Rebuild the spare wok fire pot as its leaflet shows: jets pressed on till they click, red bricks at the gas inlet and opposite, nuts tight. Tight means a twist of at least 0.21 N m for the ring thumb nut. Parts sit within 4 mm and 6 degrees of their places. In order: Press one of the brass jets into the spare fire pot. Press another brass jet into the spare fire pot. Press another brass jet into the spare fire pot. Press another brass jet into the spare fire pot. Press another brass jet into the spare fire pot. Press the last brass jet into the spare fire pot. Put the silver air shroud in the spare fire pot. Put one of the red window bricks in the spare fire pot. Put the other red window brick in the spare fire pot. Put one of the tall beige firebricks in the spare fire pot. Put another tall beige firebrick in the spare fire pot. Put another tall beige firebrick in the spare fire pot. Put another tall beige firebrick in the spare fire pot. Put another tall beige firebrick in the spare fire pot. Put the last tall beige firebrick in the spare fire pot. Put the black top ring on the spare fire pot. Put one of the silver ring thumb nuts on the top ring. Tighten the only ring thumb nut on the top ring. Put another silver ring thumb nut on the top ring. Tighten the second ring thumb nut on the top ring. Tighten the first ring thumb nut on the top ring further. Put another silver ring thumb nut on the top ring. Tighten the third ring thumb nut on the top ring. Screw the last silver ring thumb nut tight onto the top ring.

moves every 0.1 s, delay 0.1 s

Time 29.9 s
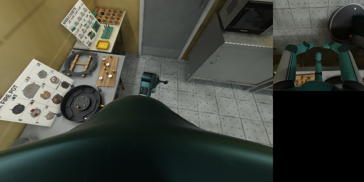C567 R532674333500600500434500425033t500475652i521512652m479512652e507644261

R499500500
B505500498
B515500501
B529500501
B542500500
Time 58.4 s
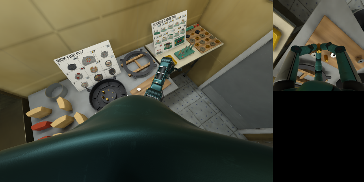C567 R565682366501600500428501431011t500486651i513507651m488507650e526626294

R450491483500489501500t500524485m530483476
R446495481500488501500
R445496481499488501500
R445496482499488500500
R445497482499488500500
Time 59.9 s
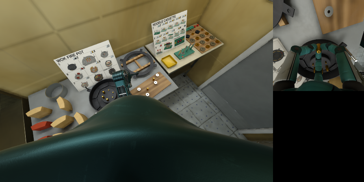C567 R481673338500600501482501402011t500486650i513507651m488507650e498643264

R448498483499489500500t500523486i470482476
R453502485500490501500
R463505488500492501500
R473506491500494501500
R484507494499496501500
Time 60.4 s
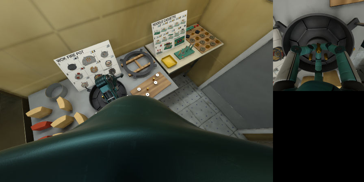C567 R458674330501600500500500400011t500486651i513507651m488507650e492643263

R492508497
hold
hold
hold
hold
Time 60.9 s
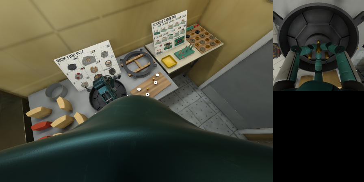C567 R454676329500600500502500400011t500486651i513507651m488507650e491643262

hold
hold
hold
R500505500501500499500
R499509501501500498500
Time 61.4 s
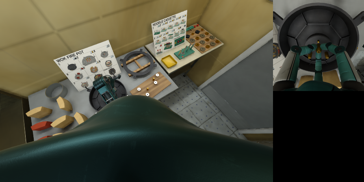C567 R454676329500600500502500400011t500486651i513507651m488507650e491643262

R499513500
R499514500
R500513500
R500510500
R501510500
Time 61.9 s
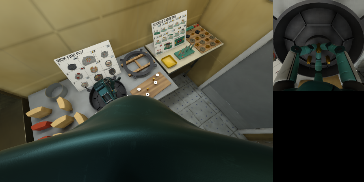C567 R454683329502600500502500400011t500486651i513507651m488507650e492643261

R501511500
R500510500
R500508500
R500506500
Ri470481475
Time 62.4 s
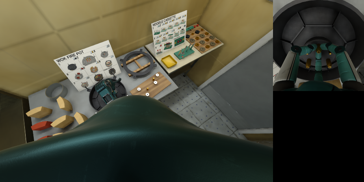C567 R454687330501600501502501400011t500486650i513507651m488507650e493643260

hold
hold
R500502500i470481475
R500499500i470481475
R500498500t500524486i470481475m529482477
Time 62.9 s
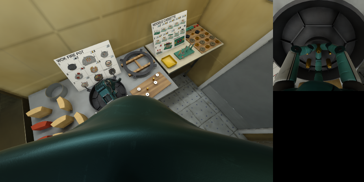C567 R454687329501600501502501400011t500486651i513507650m488507650e493643260

Ri470481475
Ri470481475
Rt500523486i470481475m529483477
R500499500t500518490i477485483m522486484
Rt500506497i491495496m508495496
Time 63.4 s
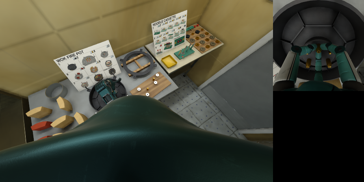C567 R454686329501600500502500400011t500486651i513507651m488507650e493643260

R500500500t500499500i501500500m499500500
R500501500t500499500
R500501500t500499499i501501499m499501499
R500496500t500498500i501501500m499501500
R500489500t500496500i503502500m497502500
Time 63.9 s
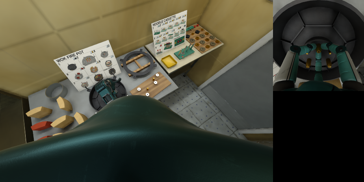C567 R454686329502600501502500400016t500484651i515509651m486508651e493643260

R501479501
R504471501500502500500
R511468504500506500500t500498501i502501501m497502501
R519471508500511500500t500495501i504502501m495503501
R530481512499517500500
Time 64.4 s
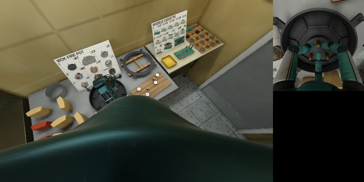C567 R457674330501600501497501400025t500479652i518511652m482510651e491643263

R540492516500522500500m497502501
R547500519500526500500
R551505520500529500500
R553507521500530500500
R553508521500530499500i501500500
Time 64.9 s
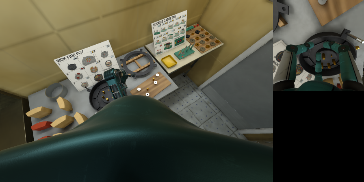C567 R480672339500600500454500411033t500475652i521512652m479512652e494642268

R553507521501530499500
R553507521501530499500
R553507521500530500500
R553508521500529500500
R553507521500529499500
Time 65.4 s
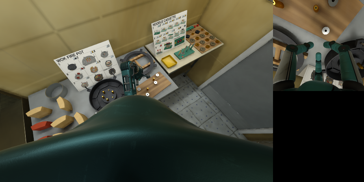C567 R505675349500600500418500443033t500475652i522513652m479512652e499639278

R552507521500530499500
R552507521501530499500
R551507520501528500500
R545506517500525500500
R536504515500521499500
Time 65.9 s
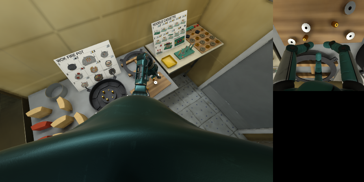C567 R532679360499600500400499493033t500475652i522513652m479512652e509630293

R525503510500514499500
R515502506500509499500
R507501503
hold
hold
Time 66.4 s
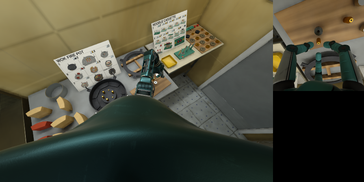C567 R544681365500600500401500517033t500475652i522513652m479512652e515622303

hold
hold
R500503500
R500508499
R500514499501500501500
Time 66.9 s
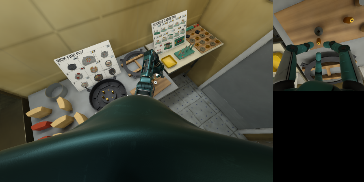C567 R544682365500600500401500516033t500475652i522513652m479512652e515622303

R500519500
R500522500
R499520500t500502500i498499500m502499500
R499515500t500508500i493496500m507496500
R500508500t500504500i497498500m502499500
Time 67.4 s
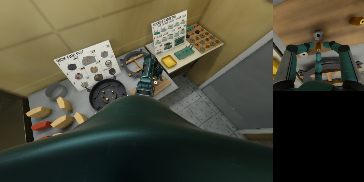C567 R544691365499600500401499517031t500476652i521512652m479512652e515621303

R500503500t500508497i490494495m511494495
Rt500502500i498499500m502499500
R500500500t500503501i498499501m502499501
R500499500t500502499i497498499m504498498
R500495500t500516492i480489488m520488488
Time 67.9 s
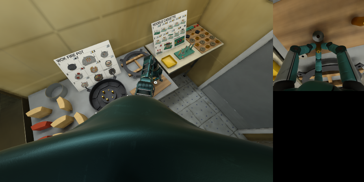C567 R544693365499600501401499517017t500484652i515509652m485508652e515621304

R499489500t500526484i469482476m531482476
R496482499500499500500t500527483i469482474m532482474
R490478497500497500500t500524486i471483478m529483478
R481476494500493500500t500518490i478487485m523487485
R472478491500490500500i477487484m524486484
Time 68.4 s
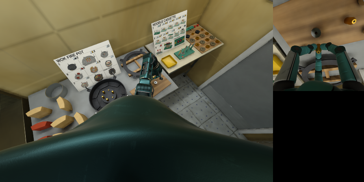C567 R541685364499600501401499514011t500486651i512507650m488507650e514624301

R462483488499486500500t500521488i474485481m527485481
R454489486499483500500t500523486i472483478m529483477
R449493485500482500500t500524485i471483477m530483476
R448495484500482500500
R447495484500481500500t500523486i472483478m529483477
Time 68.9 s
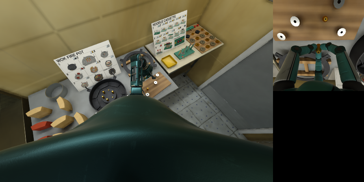C567 R519678357500600501401500486011t500486651i512507650m488507651e504632291

R447496484499481500500
R448496484499481500500
R448495484500481501500
R447495484500481501500t500520488i475485482m526485481
R447496484500481501500t500516491i479488486m522487485
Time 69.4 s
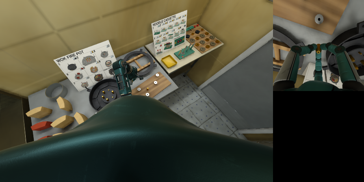C567 R492675349500600501412500453011t500486651i512507650m488507651e495637280

R447495484499481500500t500519489i476486483m525486482
R447495484499481500500t500521487i473485480m527484479
R447495484500481501500t500516491i479488486m522487485
R448496484500481501500t500515492i480489488m521488487
R452498485500483501500m521488486
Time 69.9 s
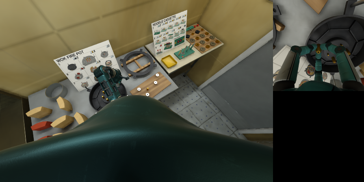C567 R464673340500600501433501426011t500486651i512507650m488507651e486638275

R457501487500485501500t500518490i477487484m524486483
R466505490500488501500t500517490i478487485m523487484
R475507492499491500500t500516491i479488486m522487485
R486507496499495500500m521487485
R494506498500497501500t500515492i481489488m520488487
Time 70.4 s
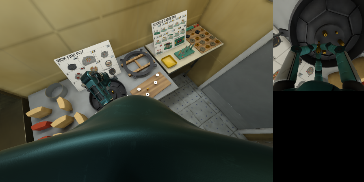C567 R446675334501600500451500413012t500486651i512507651m488507651e479637273

R498504499
hold
hold
hold
hold
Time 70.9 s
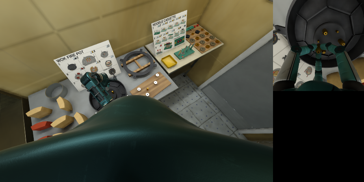C567 R445676334500600500453500412012t500486651i512507651m488507651e479637272

hold
hold
R501504500501500499500
R501509500502500498500
R500513500502500498500
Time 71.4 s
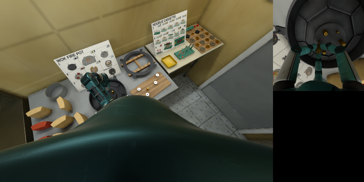C567 R445677334500600501452501412012t500486651i512507651m488507651e479637272

R500514500t500514492i482489488m519488487
R500513500
R500511500
R500510500
R500510500
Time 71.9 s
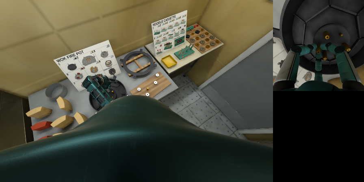C567 R445683334502600502452503412012t500486651i512507651m488507651e480638270

R500510500
R500508500
R500506500t500516492i480488487m521487486
Rt500519489i476486483m525485482
Rt500522487i473484479m528483478
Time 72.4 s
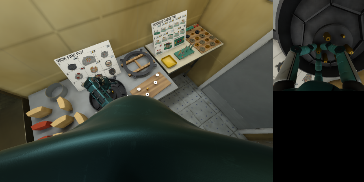C567 R444687335501600503452503412011t500486651i512507651m488507651e480638271

Rt500523486i471483478m529483477
R501504500m529483477
R501501500m529483477
R500498500i471483477m530482476
hold
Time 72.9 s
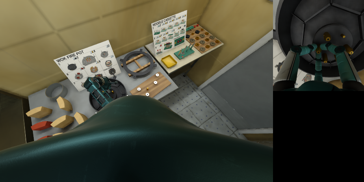C567 R445687335501600503453503412011t500486651i512507650m488507651e480638270

Rt500518490i477486484m524485483
Rt500515492i480488487m521487486
Rt500518490i477486484m524485483
Rt500515492i481489487m520488486
Rt500505497i493496496m507496496
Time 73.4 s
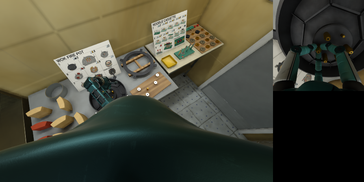C567 R445686334502600502452503412012t500486651i512507651m488507651e480638270

R500500500t500499500i501500500m499500500
Rt500499500
Rt500498500i501501500m499501500
R500496500t500498500i501501500m499501500
R501489500t500497500i503502500m497502500
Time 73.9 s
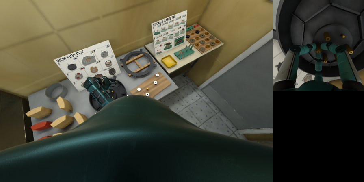C567 R445686334502600502452503412017t500483651i515508651m485508651e480638270

R502479500
R504471500t500498500m497502500
R511469501t500497501i502501501
R520472501t500495501i504502501m496502501
R533482502499501500500t500495501i504502501m496502501
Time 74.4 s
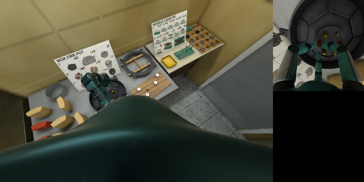C567 R448674335501600503452503412025t500479652i518510652m482511651e480638271

R542492503
R551501503i502501500
R555506503
R557509503
R556509503499501500500
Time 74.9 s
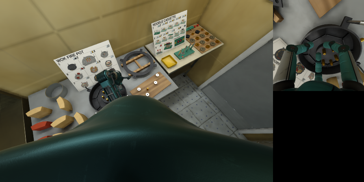C567 R472672336501600502452502412033t500475652i522512652m479512652e491641268

R556509503
R556509504
R557509504500500500500
R556508503
R556508503
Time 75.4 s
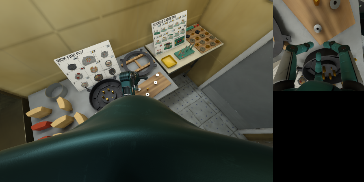C567 R502677338500600500451500413033t500475652i522513652m479512652e501644262

R554508503
R548507503500501500500
R539506503
R527504502
R517502501
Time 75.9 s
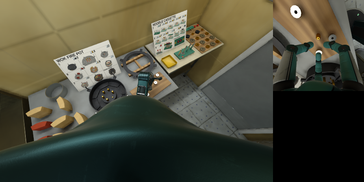C567 R526680339499600500450500413033t500475652i522513652m479512652e507644262

R508501500
R503500500
R500500500
hold
hold
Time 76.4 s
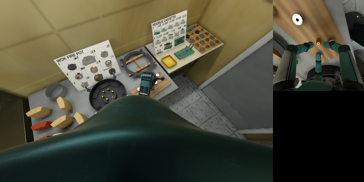C567 R529681340500600500450500413033t500475652i522513652m478512652e508644263

R499503500
R499508500
R499515500
R500519500
R500521500
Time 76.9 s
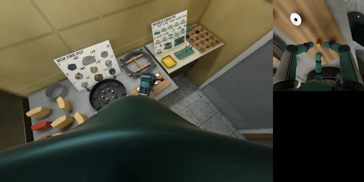C567 R529685340500600500450500413033t500475652i522513652m478512652e508644262

R500520500t500503500i498499500m502499500
R500515500t500509500i493496500m507496500
R499509500t500504500i498499500m502499500
Rt500508496i489494495m511494495
R500501500t500502500i498499500m502499500
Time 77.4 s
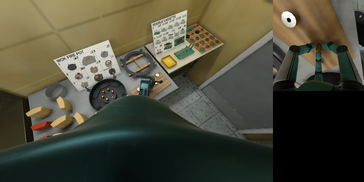C567 R529693340500600500450500413023t500481652i518510652m483510652e507644260

Rt500503501i498499501m502499501
R500499500t500502499i497498499m503498499
R501495499t500513492i482490488m518490488
R502491496500502500500t500523485i471483477m529483477
R506486490500505500500t500523485i471483476m529483476
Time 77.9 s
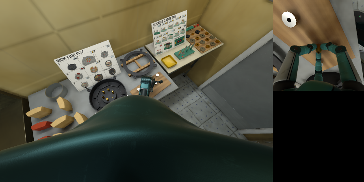C567 R529692339500600500450500413012t500486650i513507650m488507650e507644260

R510484482500509500500t500520487i473485480m526485480
R517482472500514500500t500515492i480488487m520489487
R523482464499519500500
R526483458499523500500t500517490i476486483m523487483
R528486454499525500500t500520488i473484480m526485480
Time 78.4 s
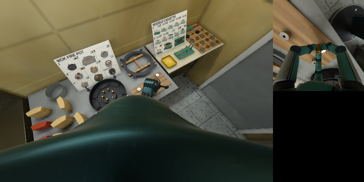C567 R537683326500600500431500427012t500486650i513507650m488507650e507645254

R529487453499525500500t500523485i471483476m529483476
R529487453499525499500m529483477
R529487452499525499500m528483477
R529487452499525500500t500522486
R529487453499525500500
